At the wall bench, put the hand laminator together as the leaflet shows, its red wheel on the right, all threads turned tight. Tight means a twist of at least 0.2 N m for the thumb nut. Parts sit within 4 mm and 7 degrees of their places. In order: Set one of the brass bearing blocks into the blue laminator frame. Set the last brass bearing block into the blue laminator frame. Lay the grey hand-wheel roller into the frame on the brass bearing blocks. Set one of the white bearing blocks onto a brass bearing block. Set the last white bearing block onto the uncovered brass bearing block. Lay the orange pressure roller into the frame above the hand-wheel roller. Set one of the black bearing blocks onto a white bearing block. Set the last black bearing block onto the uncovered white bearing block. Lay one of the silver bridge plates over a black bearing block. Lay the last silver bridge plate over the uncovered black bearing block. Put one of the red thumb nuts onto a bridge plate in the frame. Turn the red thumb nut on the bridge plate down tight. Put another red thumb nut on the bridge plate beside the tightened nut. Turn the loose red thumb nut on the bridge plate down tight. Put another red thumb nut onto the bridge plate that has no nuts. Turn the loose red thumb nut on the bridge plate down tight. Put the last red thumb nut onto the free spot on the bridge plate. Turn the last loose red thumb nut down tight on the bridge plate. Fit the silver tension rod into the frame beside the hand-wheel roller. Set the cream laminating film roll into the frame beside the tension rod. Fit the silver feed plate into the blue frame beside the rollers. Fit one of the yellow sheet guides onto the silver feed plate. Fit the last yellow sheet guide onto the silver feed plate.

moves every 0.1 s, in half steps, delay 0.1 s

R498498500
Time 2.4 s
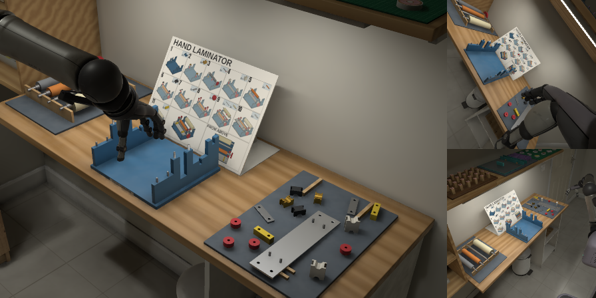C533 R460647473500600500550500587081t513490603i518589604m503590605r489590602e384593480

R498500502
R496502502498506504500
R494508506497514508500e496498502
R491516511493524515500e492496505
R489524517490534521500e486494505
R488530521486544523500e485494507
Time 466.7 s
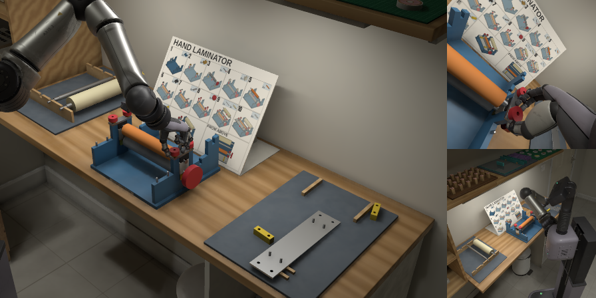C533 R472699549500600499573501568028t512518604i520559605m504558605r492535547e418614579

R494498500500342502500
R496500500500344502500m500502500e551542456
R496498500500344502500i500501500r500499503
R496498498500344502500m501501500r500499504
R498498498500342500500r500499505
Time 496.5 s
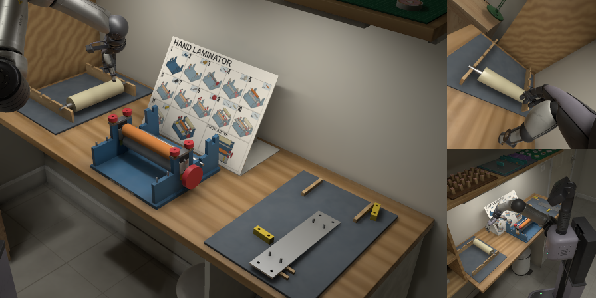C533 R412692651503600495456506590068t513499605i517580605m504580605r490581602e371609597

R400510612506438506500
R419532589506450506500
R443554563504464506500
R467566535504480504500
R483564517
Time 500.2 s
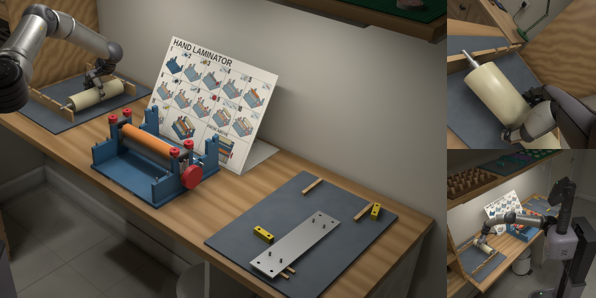C533 R395722671500600500426500567060t513503605i517575605m504575605r490575602e377637609

Rt500504500i500496500m500495500r500495500
Rt500504500i500496500m500495500r500495500
Rt500504500i500495500m500498500r500501500
Rt500499500i500495500m500501500r500501500
Rt500501500i501500500m500499500r500499500
Rt500507500i500497500m500497500r500499500
Rt501515499i500493499m500495499r500498500
Rt501518498i499490499m500494499r500497500
hold
Rt501518498i500489499m500493499
hold
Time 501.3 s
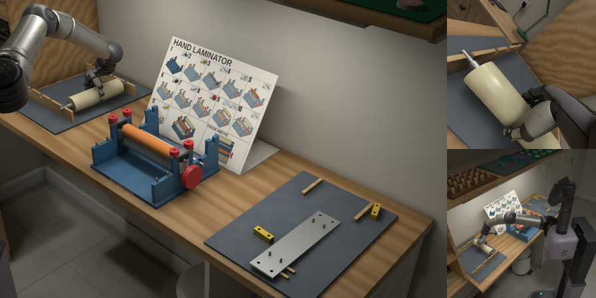C533 R395722671500600500426500567049t513508605i518569605m503570605r490570602e377637609

hold
R498476498
R500452496
R503412492500502500500
R508384479500508500500e486414471
R526380450500522500500e483398461
R544398416500538500500e482392451
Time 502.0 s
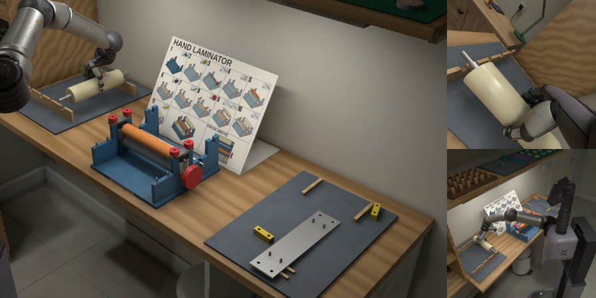C533 R396711670500600500427500569049t513508605i518569605m503569605r490570602e376630608

R562426389500550500500e486400447
R572450374500558500500e492412446
R576464366500562498500e498424448
R578472364500564498500
R582474365500564498500
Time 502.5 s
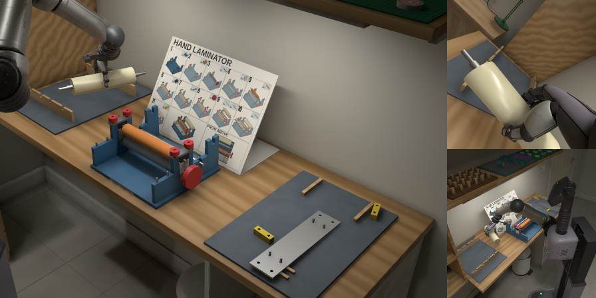C533 R409699649500600500455500589049t513508605i518569605m503569605r490570602e373611598

R586474369500564500500
R595474376500564500500
R603474384498564500500
R610474393498564500500t499518498r500497500
R617474403498566500500
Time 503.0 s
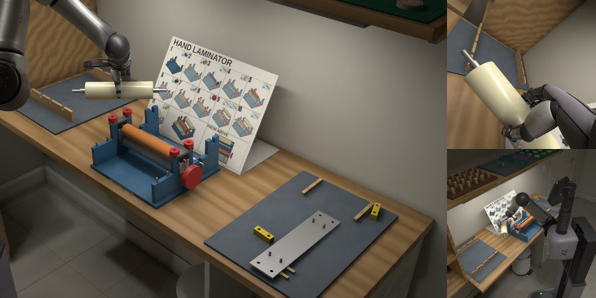C533 R427695624500600500496500600049t514508605i518569605m503569605r490569602e376602590

R626474412500564500500
R630474418500564498500
R634474423500564498500
R633476426500564498500
R627484430500560498500
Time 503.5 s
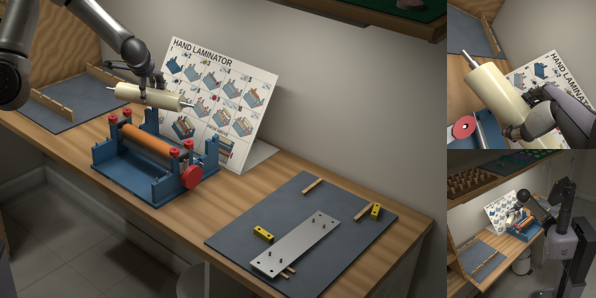C533 R452691608500600500539500592049t513508605i518569605m503569605r489569602e386601587

R615500435500554498500
R590526449500542498500
R561548465500530500500
R533560479
R513558491
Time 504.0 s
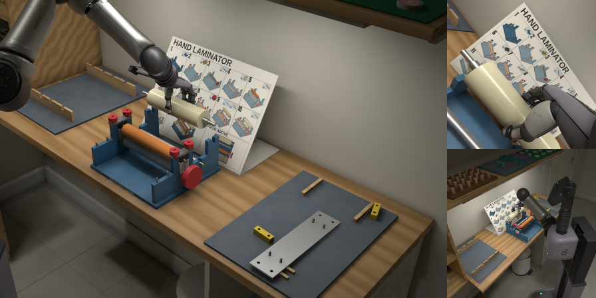C533 R471695597499600500565500576049t513508605i518569605m503569605r489569602e398605587

R502540496
hold
R496504498500500498500
hold
hold
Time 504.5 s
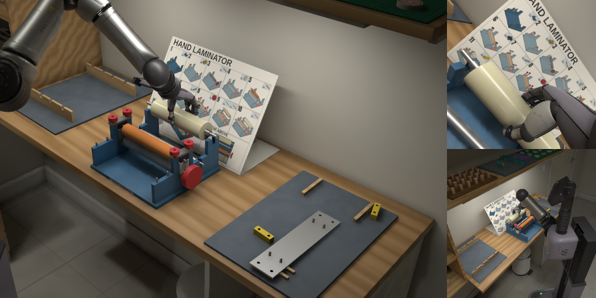C533 R472702597500600500567500574049t513508605i518569605m503569605r489569602e404609588

hold
hold
hold
R498494502
R498494504498500498500
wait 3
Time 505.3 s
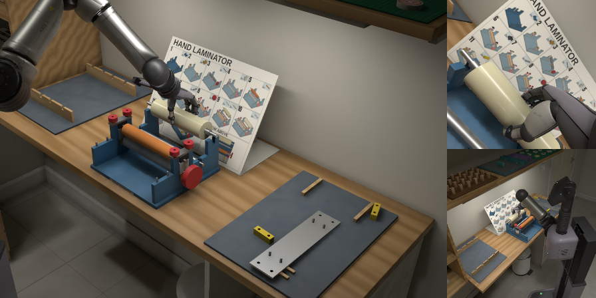C533 R473702597500600499567500574049t513508605i518569605m503569605r489569602e403610588

hold
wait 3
R496500498
R496508496
R496516496
R496522496
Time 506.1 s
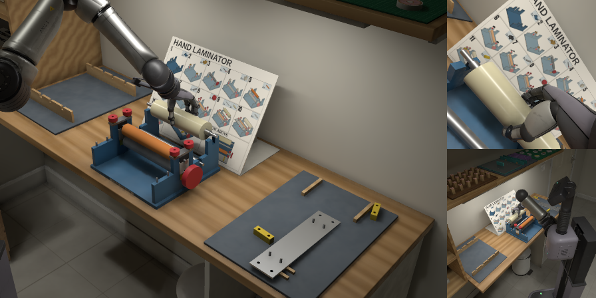C533 R472703597501600499567500575049t513508605i518569605m503569605r489569602e403610588

R498522498502500500500
R496522500
R498514500
hold
hold
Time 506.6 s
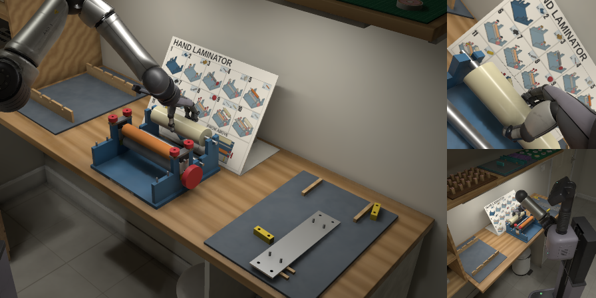C533 R472707597501600500567500574049t513508605i518569605m503569605r489569602e406613589

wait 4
R496496500
hold
hold
hold
R496498500t499514498i499492499m501495499r501498500
Rt500505500i500497500m500498500r500499500
Rt500499500i500501500m500501500r500501500
R498498498t500498500i500502500m500502500r500502500
Rt500497500i500504500m500504500r500504500
Rt500496500i500504500m500505500r500505500
Rt500494500i500508500m500508500r500508500
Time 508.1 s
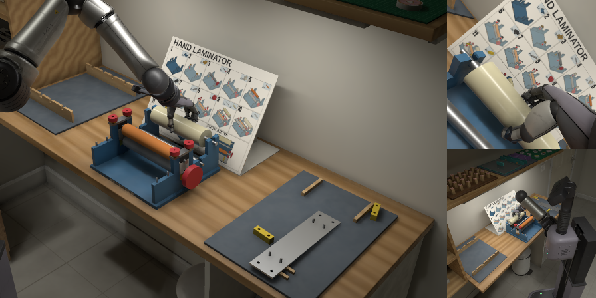C533 R472708597501600500567500574054t513505605i518571605m503571605r490571602e406613589

Rt500496500i500506500m500506500
hold
hold
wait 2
R498482500
R498462500
